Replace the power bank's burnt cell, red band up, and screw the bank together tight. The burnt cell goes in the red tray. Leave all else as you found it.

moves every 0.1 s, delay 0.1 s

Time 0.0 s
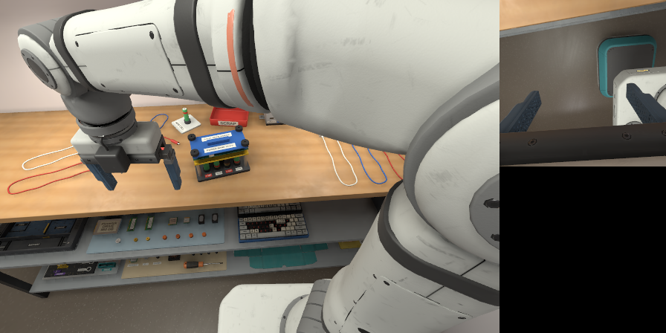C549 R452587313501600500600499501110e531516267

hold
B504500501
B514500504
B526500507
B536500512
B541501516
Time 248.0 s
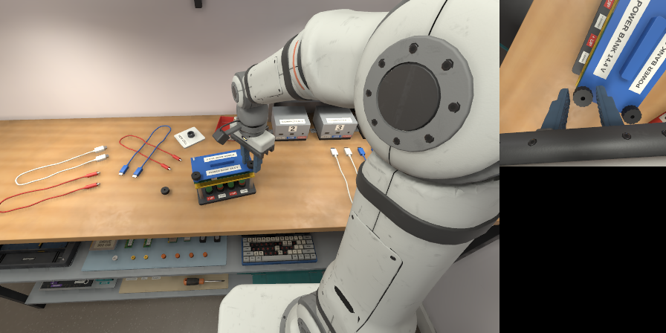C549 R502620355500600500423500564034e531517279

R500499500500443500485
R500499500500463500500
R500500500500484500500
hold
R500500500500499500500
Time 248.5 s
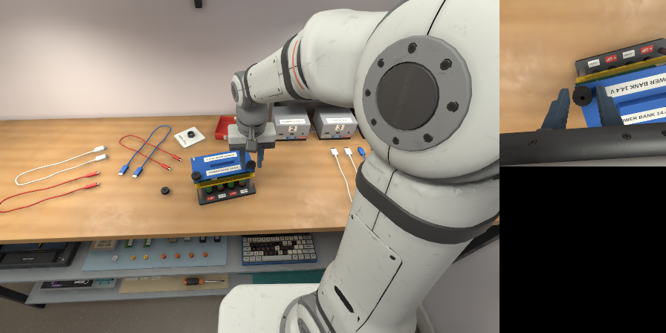C549 R502620355500600500400500491034e531517279

hold
hold
hold
hold
R500500500500525500494
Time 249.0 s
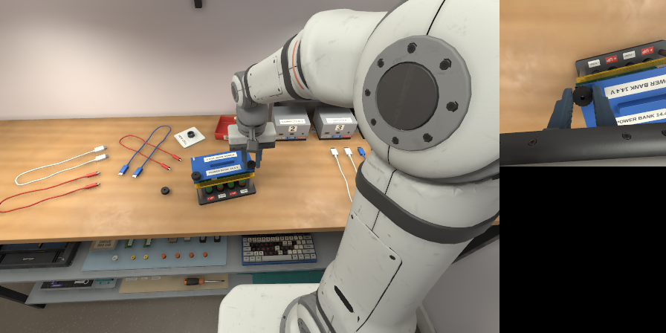C549 R502620355500600500401500490024e531517279

R500500500500550500500
R500500500500561500500
R500500500500561500500
R500500500500561501500
R500500500500561501500
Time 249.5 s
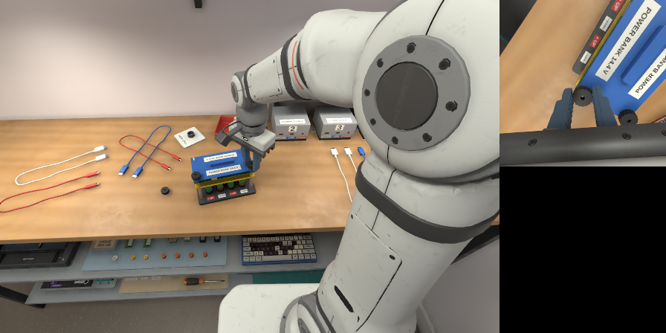C549 R502620355500600500439500579024e531517279

R500500500500562500500
R500500500500562500500
R499500501500561500500
R499500501500561500500
R499500501500561500500
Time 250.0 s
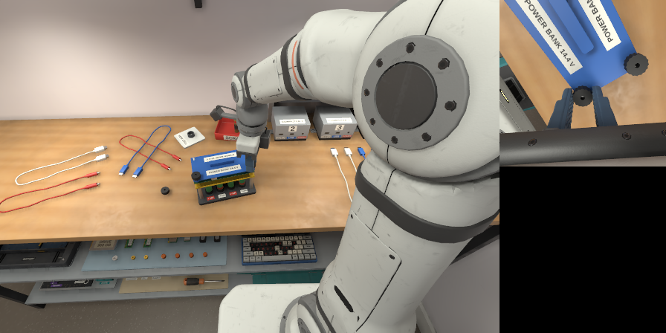C549 R502620355500600500534500594024e531517279

R499500501500562501500
R500500501501562501500
R500500501501561500500
R500500501500561500500
R500500501500562500500
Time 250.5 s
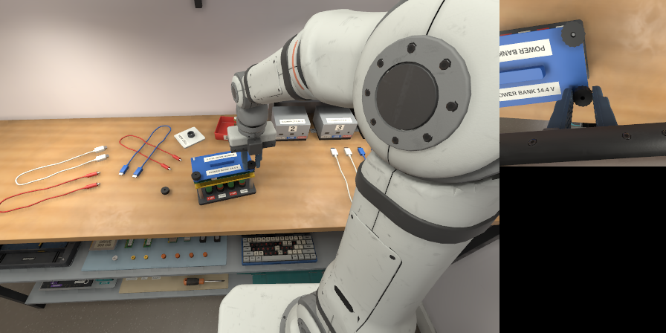C549 R502620355500600500600500499024e531517279

R500500501500562501500
R500500501500561501500
R500500501500561500500
R500500501500562500500
R500500501501562500500
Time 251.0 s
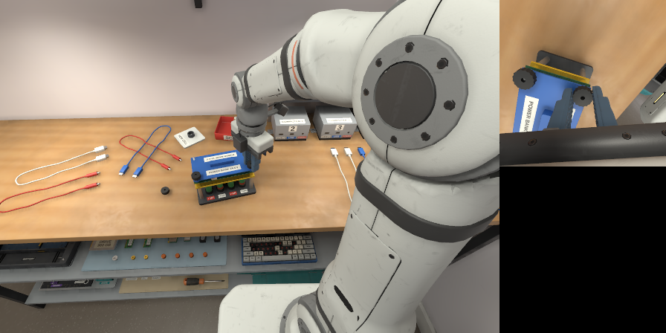C549 R502620355500600499542499409024e531517279

R500500501501561500500
R500500501500561500500
R500500501500557500510
R500500501501535500509
R500500500501508500500
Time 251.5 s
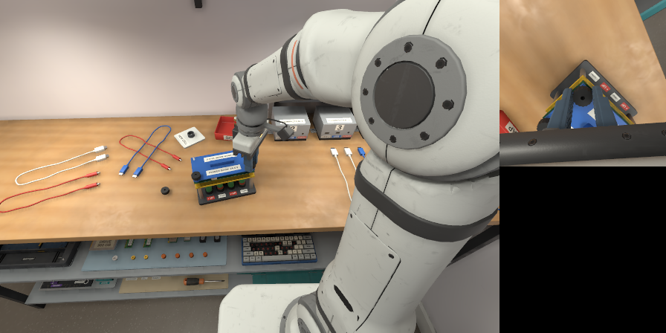C549 R502620355500600499451500413024e531517279

R500500500500476500500
R500500500500452500500
R500500500500441500500
R500500500500439500500
R500500500500439500500
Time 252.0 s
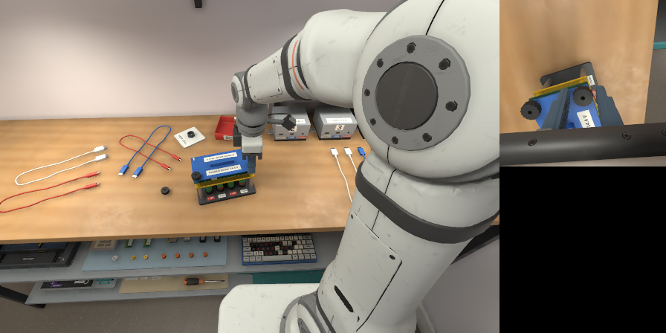C549 R501620355500600500525500403033e531517279

R500500500500439500500
R500500500500439499500
R500499500500439499500
R500499500500439500500
R500500500500440500500
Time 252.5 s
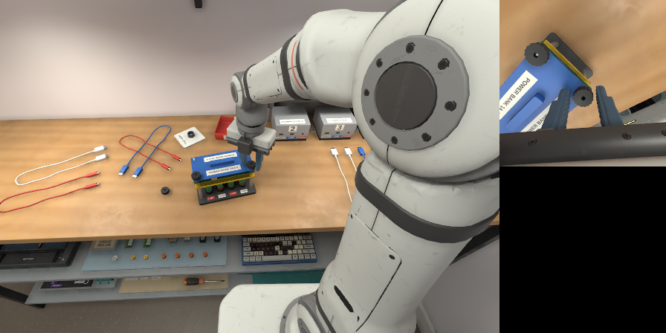C549 R501620355500600500598500479033e531517279

R500500500500440500500
R500500500500439500500
R501500500500439500500
R500500500500439499500
R500500500500439499500
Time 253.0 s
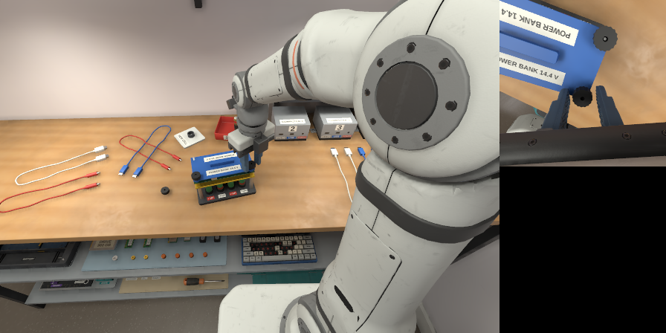C549 R502620355500600500562500578033e531517279

R500500500500439500500
R500500500500440500500
R500500500500440500500
R500500500500439500500
R500499500500439500500
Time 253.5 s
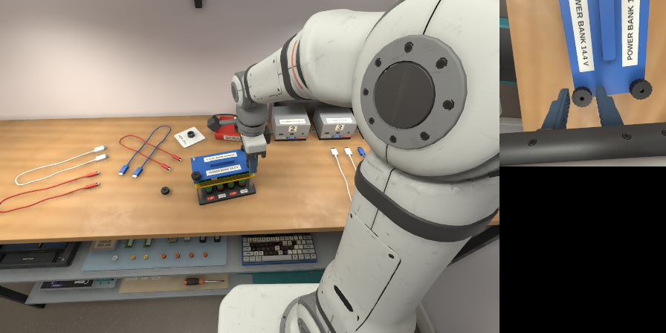C549 R502620355500600499469501595033e531517279

R500499500501439500500
R500500500501439500500
R500500500500439500500
R500500500500443499486
R500500500500463500500
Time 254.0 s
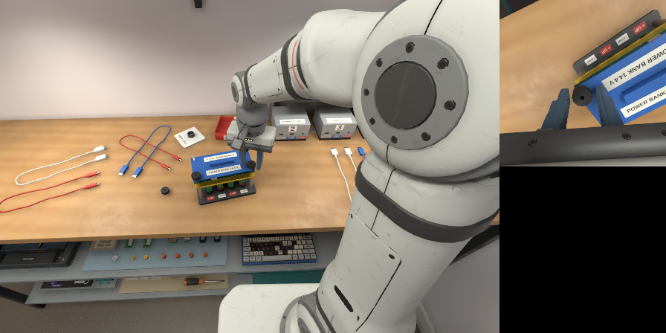C549 R501620355500600500401500514033e531517279

R500500499500484500500
hold
R500500500500499500500
hold
R500500500500500500495
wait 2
R500500500500525500500
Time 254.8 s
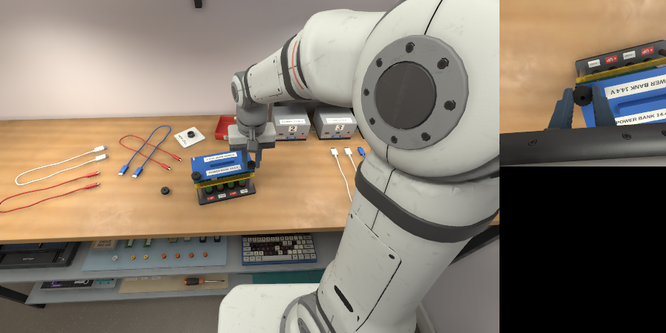C549 R502620355500600500401500490023e531517279

R500500500500550500500
R500500500500561500500
R500500500500561500500
R500500500500561500500
R499500500500561500500
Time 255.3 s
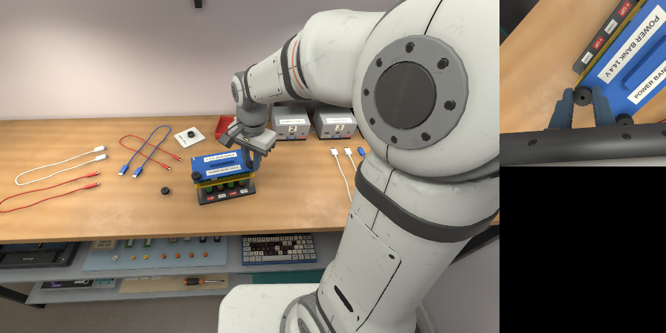C549 R502620355500600500423500564023e531517279

R499500500500562500500
R499500500500562501500
R499500500500561501500
R499500501500561501500
R499500501500562500500
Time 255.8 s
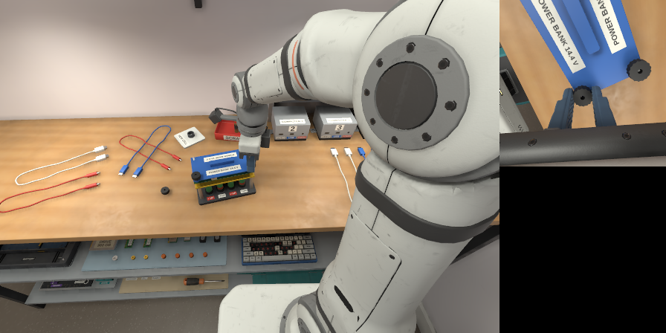C549 R502620355500600500524500597023e531517279

R499500501500562500500
R499500501501561500500
R499500501501561500500
R500500501501562501500
R500500501501562501500
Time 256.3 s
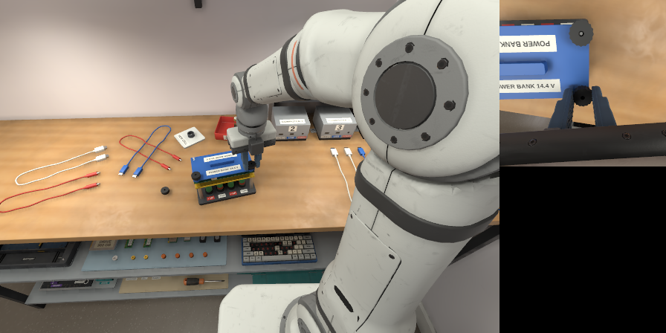C549 R502620355501600499598500521023e531517279

R500500501500561500500
R500500501500561500500
R500500501500562500500
R500500501501562500500
R500500501501561500500
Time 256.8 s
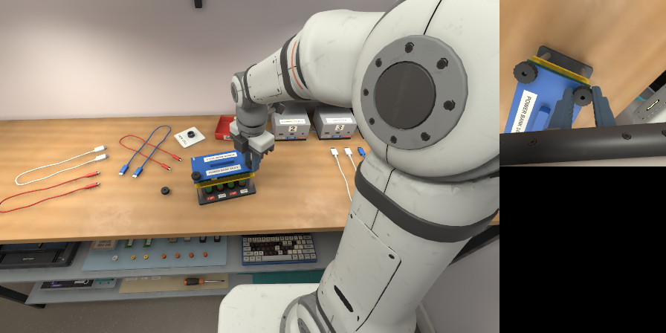C549 R501620355500600499561499421023e531517279

R500500501501561501500
R500500501501561501500
R500500501500557500510
R500500500500536500500
R500500500501508500500
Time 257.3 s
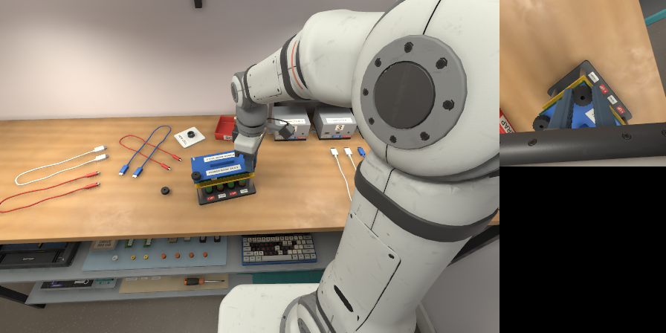C549 R501620355500600499458500409023e531517279

R501500500501476500500
R500500500500452500500
R500500500500441500500
R500499500500439500500
R500499500500439500500
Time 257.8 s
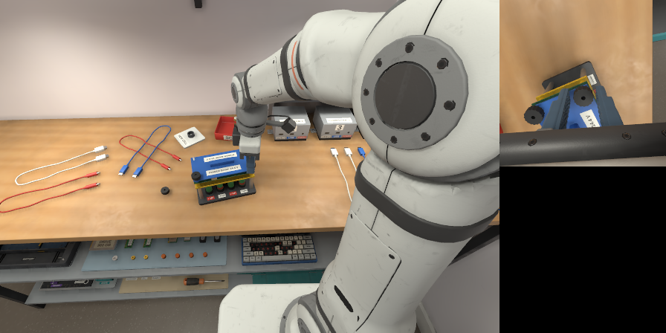C549 R501621355500600500503500400033e531517279

R500500500500439499500
R500500500500439499500
R500500500500439500500
R500500500500440500500
R500500500500440499500
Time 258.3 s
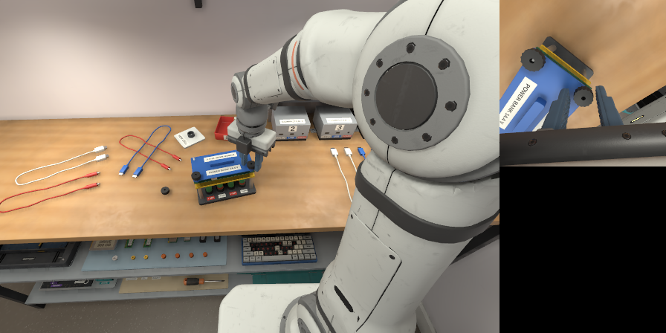C549 R501620355500600500595500468033e531517279

R500500500500439499500
R500500500500439500500
R500500500500439500500
R500499499500439499500
R500500500500439499500
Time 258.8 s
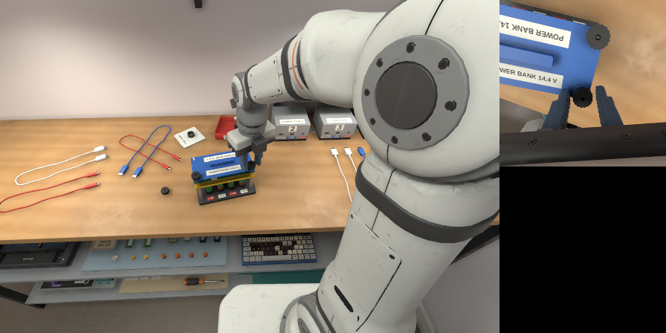C549 R501621355500600500578500562033e531517279

R500500500500439500500
R500500500500439500500
R500499500500440500500
R500500500500440499500
R501500500500439499500
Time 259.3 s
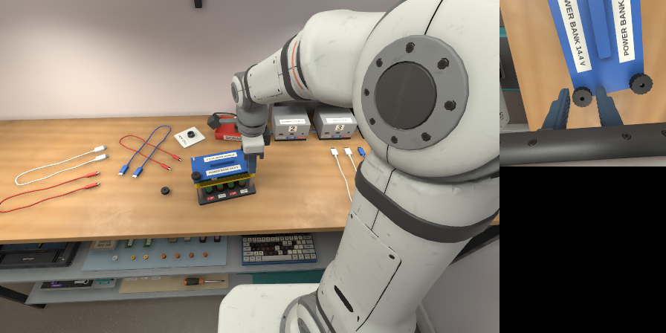C549 R501620355500600500469500595033e531517279

R500500500500439500500
R500500500500439500500
R500500500500439500500
R500500500500443500486
R500499500500463500500
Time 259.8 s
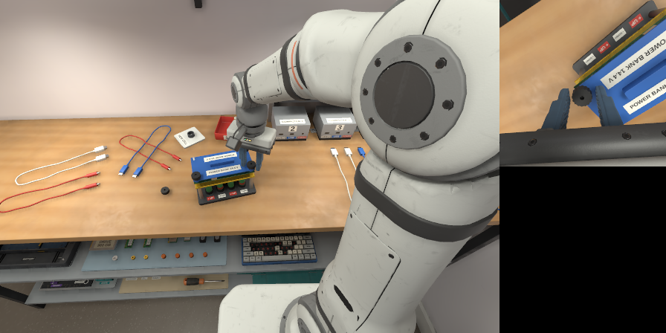C549 R501621355500600500403500524033e531517279

R500500500500484500500
hold
R500500500500499500500
R500500500500500500494
hold
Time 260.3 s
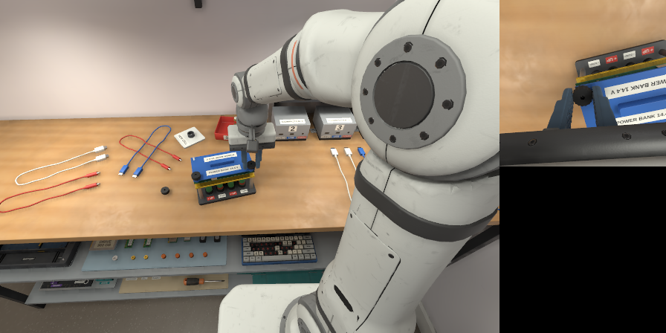C549 R502620355500600500401500490024e531517279

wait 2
R500500500500525500500
R500500500500550500500
R500500500500560500500
R500500500500561500500
R499500500500562500500
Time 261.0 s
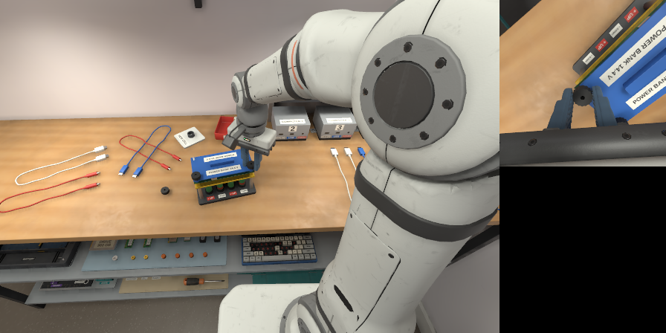C549 R502621355500600500416501555024e531517279

R499500500500562500500
R499500500501561500500
R499500500501561500500
R499500500500561501500
R499500501500561501500
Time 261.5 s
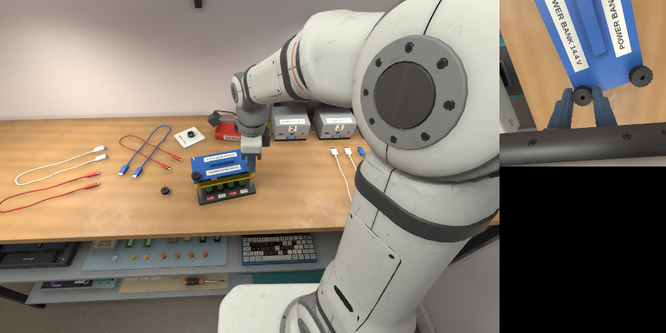C549 R502621355501600500524500597024e531517279

R499500501500562501500
R499500501500562500500
R499500501500561500500
R499500501501561501500
R499500501501562500500
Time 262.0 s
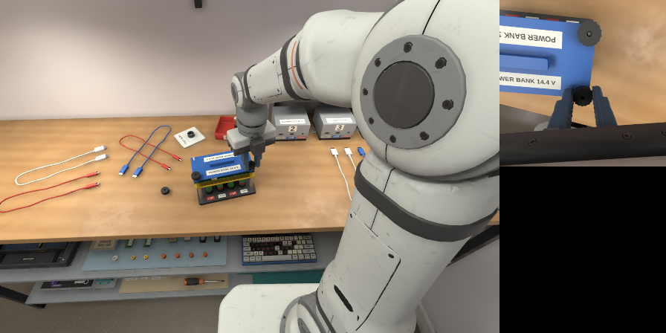C549 R502621355500600499595500532024e531517279

R500500501500562500500
R500500501500561501500
R500500501500561500500
R500500501501562500500
R500500501501562500500
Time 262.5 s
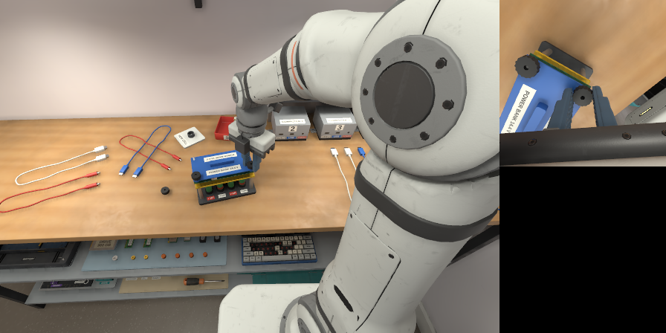C549 R501621355500600499570499428024e531517279

R500500501500561500500
R501500501500561501500
R501500501501561501500
R501500501500557500510
R501500500500536500509
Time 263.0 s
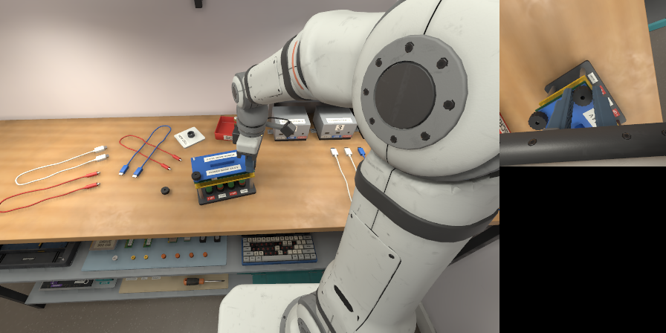C549 R502621355500600499458499409027e531517279

R500500500500508500500
R500499499501476500500
R500500500501452499500
R500500500500441499500
R500500500500439500500
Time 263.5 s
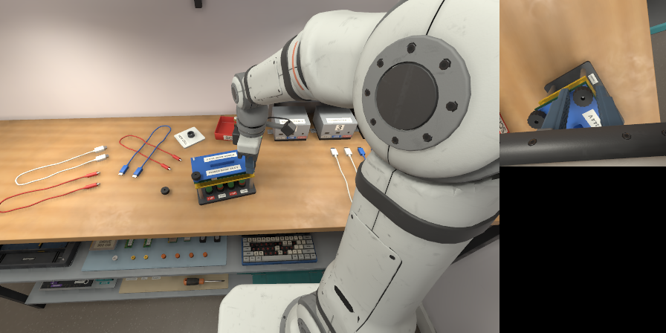C549 R502621355500600500492500400033e531517279

R500500500500439500500
R500499500500439500500
R500500500500439499500
R500500500500439499500
R500500500500439500500
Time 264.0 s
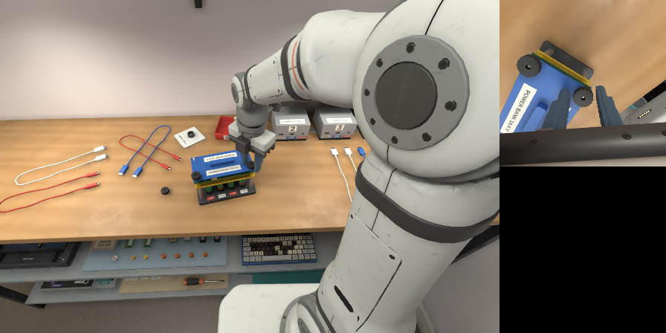C549 R502621355500600500591500458033e531517279

R500500500500440500500
R500500500500440500500
R500499500500439499500
R500499500500439499500
R500500500500439499500
